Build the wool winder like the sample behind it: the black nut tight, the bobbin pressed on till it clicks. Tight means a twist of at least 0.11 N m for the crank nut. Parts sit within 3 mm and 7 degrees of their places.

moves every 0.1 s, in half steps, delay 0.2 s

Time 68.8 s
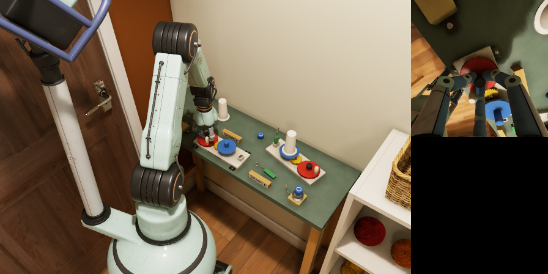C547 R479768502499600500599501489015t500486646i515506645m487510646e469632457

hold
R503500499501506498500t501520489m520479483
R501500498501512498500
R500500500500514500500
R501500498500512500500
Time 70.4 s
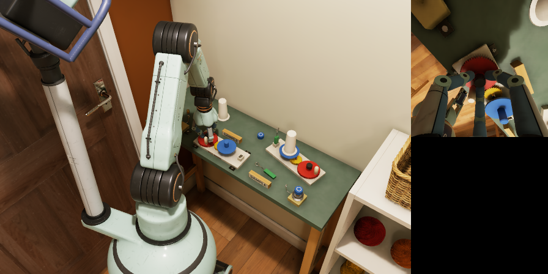C547 R479768502500600500598500479025t500480646i518510645m483511646e469632457

R500490500t500487500i511506501m488506500
R500472500t500485500i513507501m487507501
R502452505500496500500
R505438513500490500500
R513440527500480500500
R520452545500470500500
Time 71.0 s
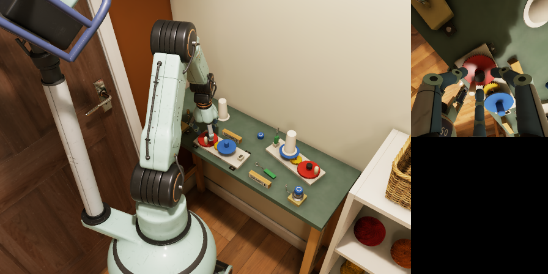C547 R479761503500600500598500482053t500465647i530517647m471517647e467627451

R525468556498466499500
R525478560498466499500
R525484560500464500500
R524488557502464501500
R524490557500466500500
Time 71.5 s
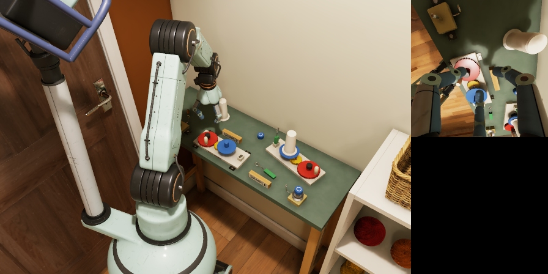C547 R485750516500600499599500511055t500464646i531518647m470518647e469630454

R525490560500464500500
R527492561500466500500
R526494558500468500500
R523500548502474501500
R517504537502482501500
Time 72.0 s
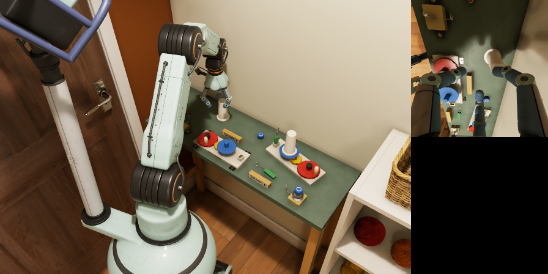C547 R492747532499600499590501543055t500464646i531518647m470518647e472639463

R511506522501490498500
R504504510
hold
hold
hold
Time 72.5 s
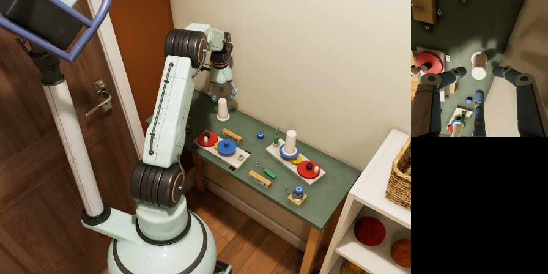C547 R495748539500600500584500554055t500464646i531518647m470518647e474644466

R498520499
R496542498
R498548499
R500542500
R501532498
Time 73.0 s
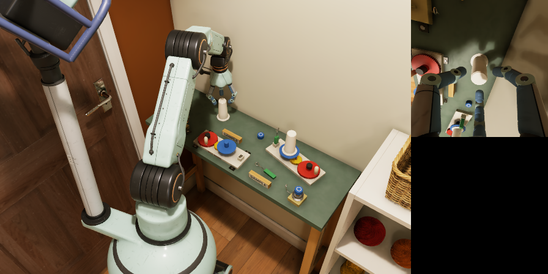C547 R495755539500600500585500553055t500464646i531518647m470518647e474647468

R501522498
R500510500
hold
hold
Rt500506500i494497500m505497500
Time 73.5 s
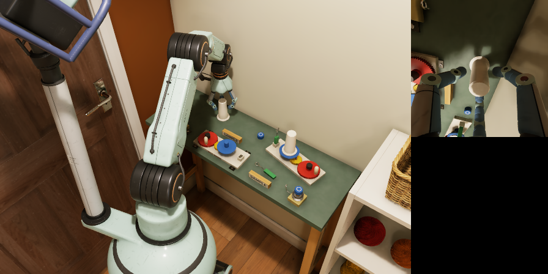C547 R495760539500600500585500553055t500464646i531518647m470518647e475649470

Rt500512500i489494500m511494500
Rt500512500i489494500m511494500
Rt500512500i489493500m511493500
Rt500504499i494496498m506496498
Rt500514493i481489489m519489489
Rt500525486i468482477m532482477
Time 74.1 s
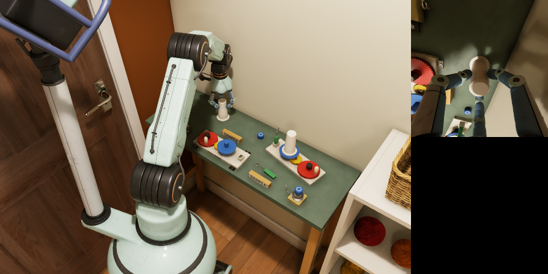C547 R495760539500600500585500553032t500476647i521512648m479512648e475649470

Rt500530482i464479471m536480471
R500496500i465480472m535480472
R500482496m535480473
R501464487
R502454462i465479472
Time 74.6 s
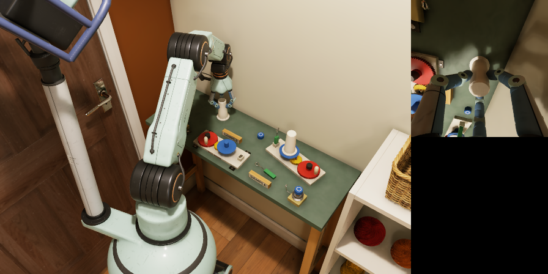C547 R495759539500600500585500553029t500478646i519512646m481511646e474648469

R502454436
R504458417
R504464406
R506468401
R505472403
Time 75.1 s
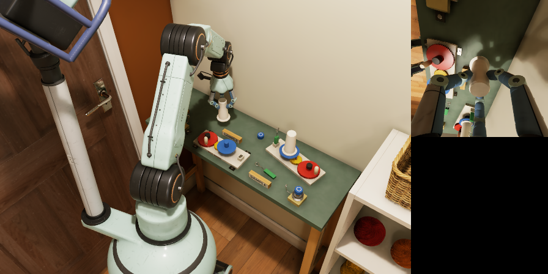C547 R496747521500600501585500553028t500478646i519512646m481511646e473632455

R505476403
R503476402
R504480411
R503486424
R501496444
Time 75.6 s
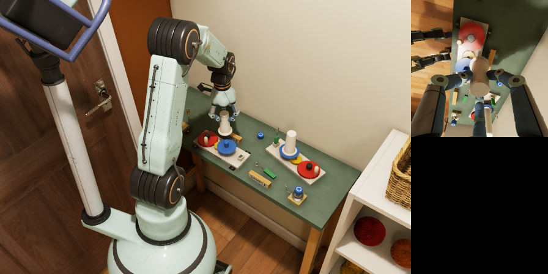C547 R497741495500600501585499553028t500478646i519512646m481511646e470619436

R501504466
R502506484
hold
R500500500
hold
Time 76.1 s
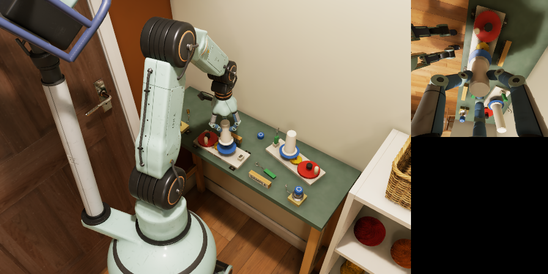C547 R497741486500600500585500553028t500478646i519512646m481511646e469616431

hold
hold
R501500503
R501502503
R501506503
R501510503
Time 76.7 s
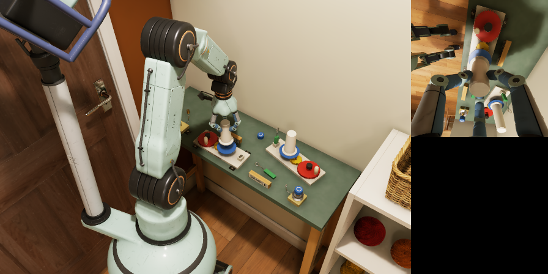C547 R497741486500600500585500553028t500478646i519512646m481511646e469617432

R499512502
R500512500
R500510500
R500510500i466478472
R500512500
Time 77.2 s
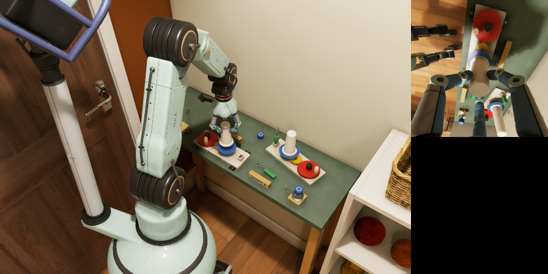C547 R498744486500600500585500553028t500478646i519512646m481511646e470618434

R500512500
R500510500
R498510499
R498512499
R500512500
